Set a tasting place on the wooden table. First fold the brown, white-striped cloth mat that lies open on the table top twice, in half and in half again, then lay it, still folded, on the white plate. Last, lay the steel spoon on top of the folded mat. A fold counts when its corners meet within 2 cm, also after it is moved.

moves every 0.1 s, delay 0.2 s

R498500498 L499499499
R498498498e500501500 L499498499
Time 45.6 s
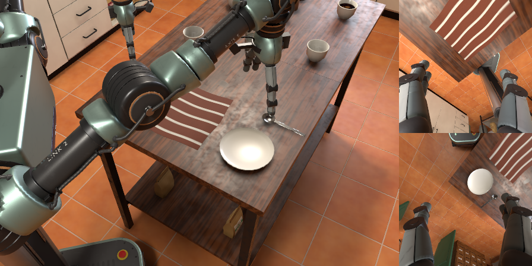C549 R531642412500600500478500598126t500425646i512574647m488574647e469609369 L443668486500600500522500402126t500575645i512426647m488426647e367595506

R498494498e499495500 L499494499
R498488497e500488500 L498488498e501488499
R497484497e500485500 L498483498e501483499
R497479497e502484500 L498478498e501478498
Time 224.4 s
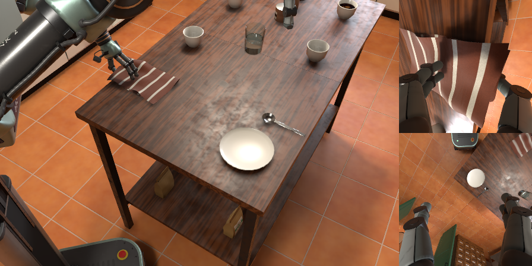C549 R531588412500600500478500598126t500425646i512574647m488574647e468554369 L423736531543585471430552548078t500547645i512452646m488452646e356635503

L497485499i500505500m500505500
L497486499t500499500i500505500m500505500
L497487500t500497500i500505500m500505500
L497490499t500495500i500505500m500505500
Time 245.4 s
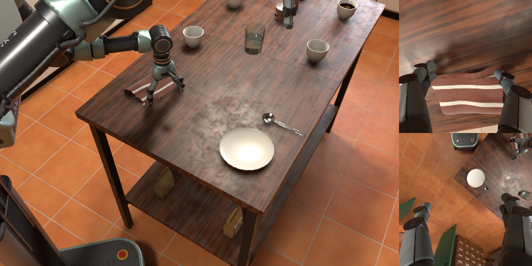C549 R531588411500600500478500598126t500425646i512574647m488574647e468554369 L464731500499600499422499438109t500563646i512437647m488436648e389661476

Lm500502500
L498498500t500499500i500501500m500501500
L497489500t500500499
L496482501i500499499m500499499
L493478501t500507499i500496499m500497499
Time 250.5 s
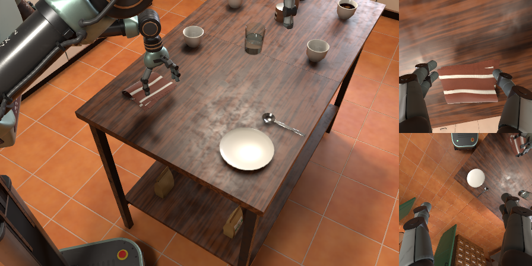C549 R531588412500600500478500598126t500425646i512574647m488574647e468554369 L461719499508599491423501436104t500561645i512440647m488440647e379656486

L496499500500504500500t500491500i500507500m500508500
L493499500501508500500t500487500i500511500m500511500
L490499501501512500500i500511500m500511500
L489500501501514500500t500493500i500511500m500511500
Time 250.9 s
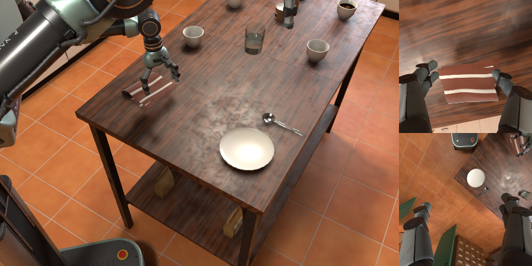C549 R531588412500600500478500598126t500425646i512574647m488574647e468554369 L460719499507599491421501439097t500557645i512443647m488443647e379656486

L488500501501515500500i500511500m500512500
L488500501502516500500t500497500i500511500m500512500
L489499501502516500500t500495500i500504500m500505500
L488500501502515500500t500492500i500505500m500505500
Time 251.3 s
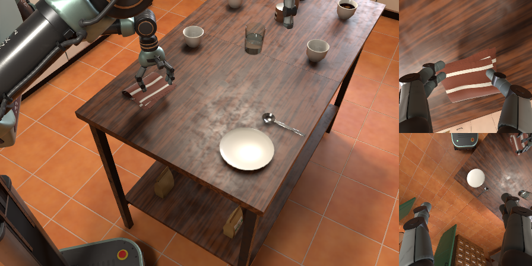C549 R531588412500600500478500598126t500425646i512574647m488574647e468554369 L456719500506600492409502459072t500548646i512458647m488459647e374654488

L488500501501515500500t500491500i500504500
L488500501501516500500t500499500i500505499m500506499
L489499501501516500500t500498500i500502500m500501500
L489499501502515500500t500496500i500503500m500503500
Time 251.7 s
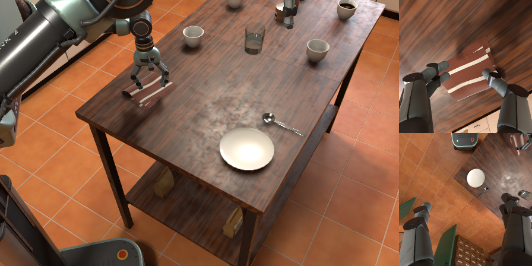C549 R531588412500600500478500598126t500425646i512574647m488574647e468554369 L452719501504600492402502478060t500540646i512462647m488463647e372653489

L488500500502515500500t500489498i500506499m500506499
L488500500501516500500t500499500i500501500m500501500
L488500501501516500500t500501500i500498500m500497500
L488500502502515500500t500504501
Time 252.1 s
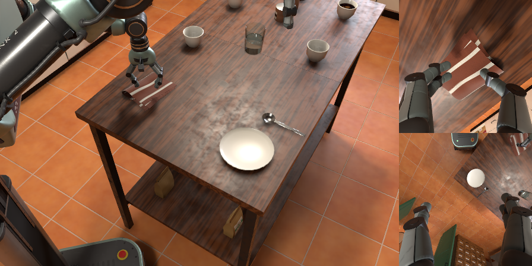C549 R531588412500600500478500598126t500425646i512574647m488574647e468554369 L447720502502600494400503503049t500534645i512467646m488468646e367650492

L488500501502515500500
L488499501501516500500m500499500
L488499501501516500500
L488500501502516500500
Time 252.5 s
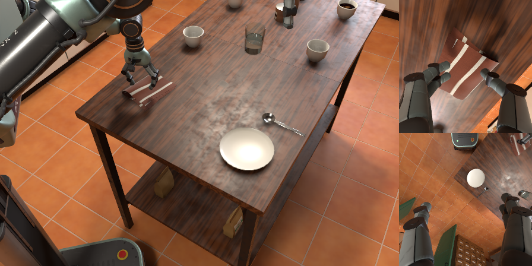C549 R531588412500600500478500598126t500425646i512574647m488574647e468554369 L442720503501600496403502525057t500537646i512464647m488464646e363647494

L488500501502515500500
L488500501501515500500
L488499501501516500500
L489500500502516499500
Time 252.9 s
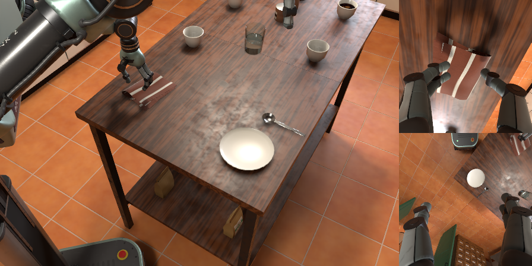C549 R531588412500600500478500598126t500425646i512574647m488574647e468554369 L438721504501600497410502544057t500537646i512464647m488464646e361645495

L490502500502514500500
L492504499501512500500
L498507496500508500500
L503510493
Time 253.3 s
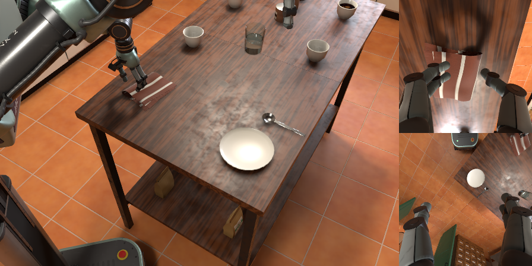C549 R531588412500600500478500598126t500425646i512574647m488574647e468554369 L434721505500600499422501562057t500538646i512464647m488464646e357642497

L506511493
L506511493
L506510494
L505510493
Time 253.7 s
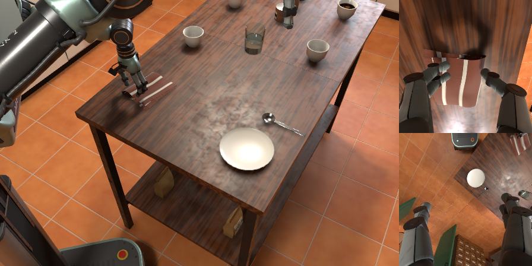C549 R531588412500600500478500598126t500425646i512574647m488574647e468554369 L435726503500600499425501566057t500538646i512464647m488464646e358646493

L504509494
L504508495
L502504496
hold
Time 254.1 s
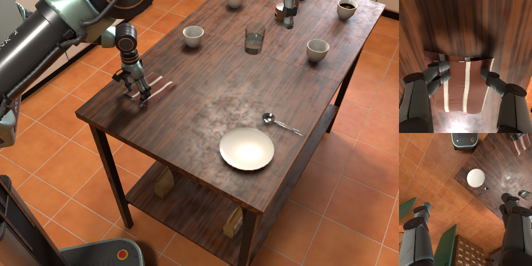C549 R531588411500600500478500598126t500425646i512574647m488574647e468554369 L438730500500600499425501566057t500539646i512464646m488465646e361652486

L500503498m500498501
Lt500498500
Lt500502500i500493501m500492501
L500503498t500504500i500491501m500490501
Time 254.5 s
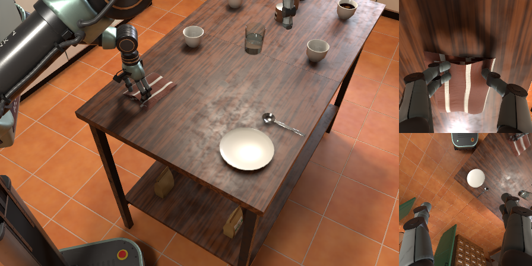C549 R531588411500600500478500598126t500425646i512574647m488574647e468555369 L438730500500600500425501566057t500539645i512465646m488465646e362653486

L500502498t500505500i500490501m500489501
L501502497i500491500m500489500
L501502497t500504500i500492500m500490500
L501502497m500491500
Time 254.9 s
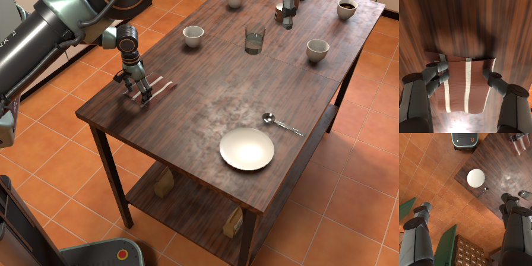C549 R531588411500600500478500598126t500425646i512574647m488574647e469555369 L438730500501600499425501566064t500541645i512459647m488460647e362653486

L501501497t500504501
L500498497
L500494498
L499488499t500497500i500501500m500502500
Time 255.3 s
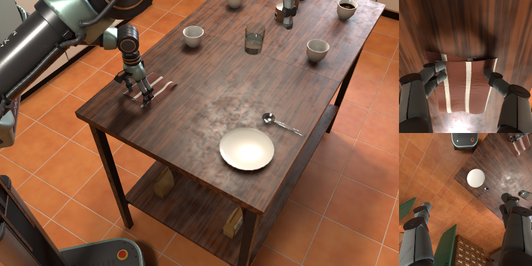C549 R531588411500600500478500598126t500425646i512574647m488574647e469555369 L439730499501600499425501566071t500544645i512456647m488455646e363654485

L499482500500499500500t500490499i500508500m500509500
L500480501500496500500t500484498i500513499m500515499
L502482503501491500500t500500499i500501500m500501500
L503486504500488500500t500506500i500498500m500499500
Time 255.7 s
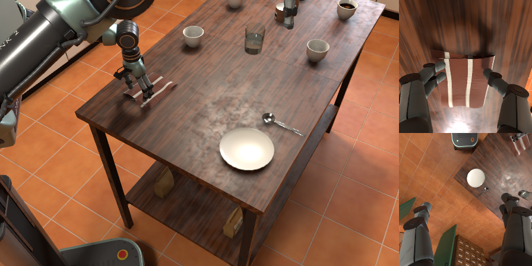C549 R531588412500600500478500598126t500425646i512574647m488574647e468555369 L439725499500600499424501565066t500540645i512457647m488457647e362652487

L504490503500486500500i500496500
L504494502500485500500
L503497501500485500500m500499500
L503498501500485500500
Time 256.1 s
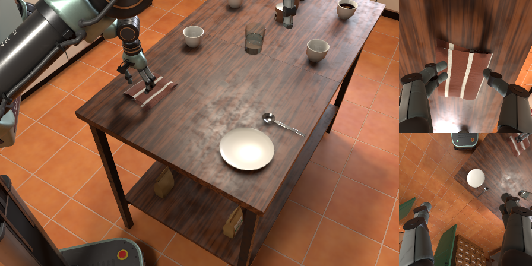C549 R531588412500600500478500598126t500425646i512574647m488574647e468554369 L441720501500600500414501551066t500542645i512458647m488459646e362649491

L503497501500485500500
L503497501500485500500
L503497501500484500500
L504497501500484500500
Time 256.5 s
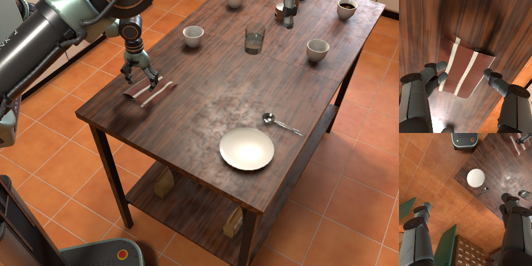C549 R531588412500600500478500598126t500425646i512574647m488574647e468554369 L443720502500600499405501531067t500543645i512458646m488458646e364650491

L504497501501485500500
L504497501501485500500
L503498500500484500500
L503498501500484500500
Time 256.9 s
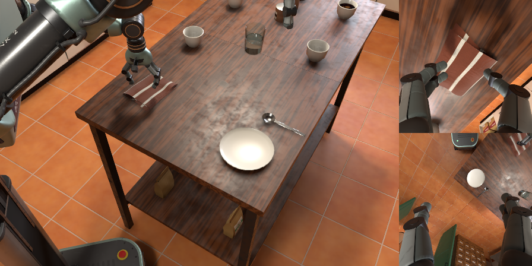C549 R531588412500600500478500598126t500425646i512574647m488574647e468554369 L445719503500600500400500509067t500543645i512458646m488458646e366650491

L503497501500485500500
L503497501500485500500
L503497501500484500500
L503497501500485500500
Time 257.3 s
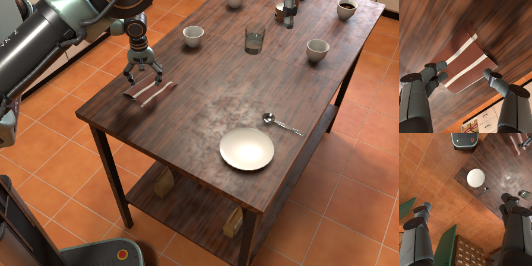C549 R531588412500600500478500598126t500425646i512574647m488574647e468554369 L446718504500600500401500487067t500543645i512458646m488458646e368651491

L504497501500485500500
L504497501500485500500
L503497501500484500500
L503497500500484500500
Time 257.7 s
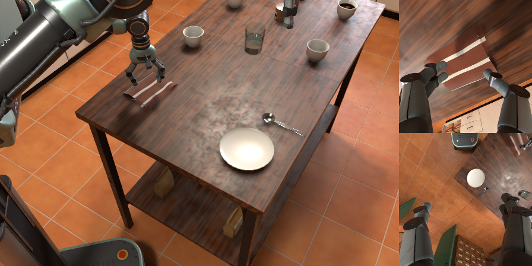C549 R531588412500600500478500598126t500425646i512574647m488574647e468554369 L448718505500600500406500465067t500543645i512458646m488458646e369651491

L503497500501485500500
L503497501501485500500
L503497501500485500500
L503498501500485500500
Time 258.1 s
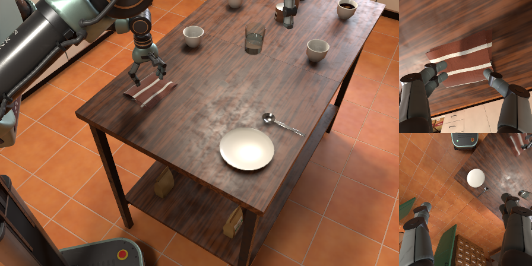C549 R531588412500600500478500598126t500425646i512574647m488574647e468554369 L450717505500600500418500442067t500543645i512458646m488458646e372652490

L503498501500485500500
L503497501500488500500
L502497500500491500500
hold
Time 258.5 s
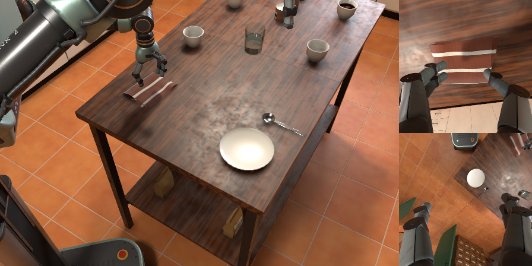C549 R531588412500600500478500598126t500425646i512574647m488574647e468554369 L451717506500600500431499428067t500543645i512458646m488458646e373652490

hold
hold
L499511501501498500500
L500522503500496500500
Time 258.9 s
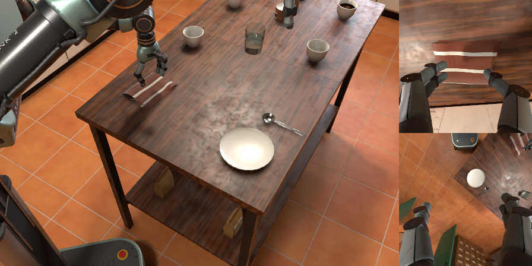C549 R531588412500600500478500598126t500425646i512574647m488574647e468554369 L452716506500600500435499424067t500543645i512458646m488458646e374652490

L500527502500496500500
L500525502500497499500
L500521500
L499515499
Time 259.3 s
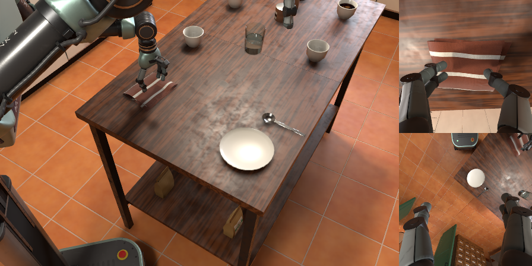C549 R531588412500600500478500598126t500425646i512574647m488574647e468554369 L452727508500600499439499421067t500543645i512458646m488458646e376656486

L499508498501500500500
hold
L497502500500503500500
L496502502500505500500
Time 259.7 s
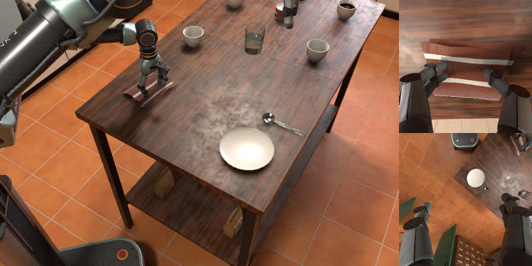C549 R531588411500600500478500598126t500425646i512574647m488574647e468554369 L452731508500600500439500421068t500543645i512458646m488458646e377657484

L495501503500507501500t500500501i500500501
L494501504500508501500
L493501505500509501500
L492502505500509501500
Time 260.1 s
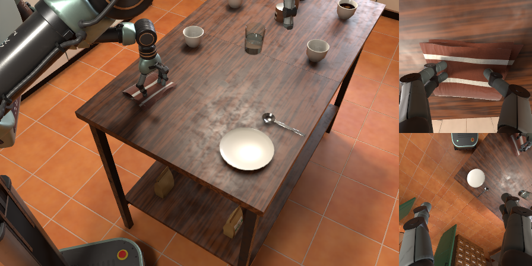C549 R531588411500600500478500598126t500425646i512574647m488574647e468554369 L452731509500600500433500425068t500543645i512458646m488458646e377656485

L492502505500509501500
L492502505500509501500
L492502505500509501500
L492502505500509501500
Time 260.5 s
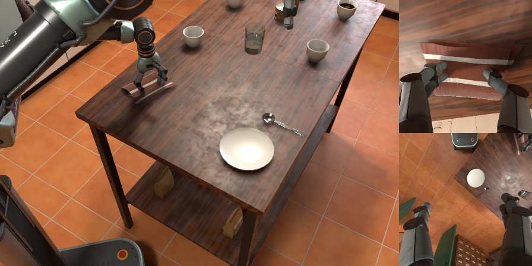C549 R531588411500600500478500598126t500425646i512574647m488574647e468554369 L450730511501600500424500436067t500543646i512458647m488458646e375655487

L492502505500509501500t500501500
L492502505500509501500
L492502505500509501500
L492502505500509501500
